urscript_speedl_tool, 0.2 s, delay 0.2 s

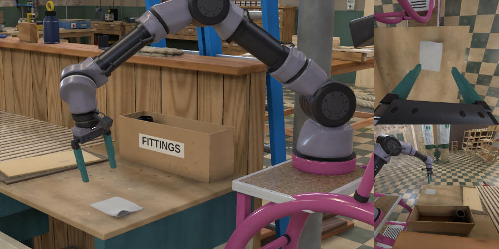R -235 455 1448, 16 98 15, -72 22 -66, 80. Camera 574, 0 22 98, 100 0 0

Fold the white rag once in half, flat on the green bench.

speedl(in_tool([-0.004, -0.001, 0.001, 0.00, 0.00, 0.00]), a=5)
rq_move(0)
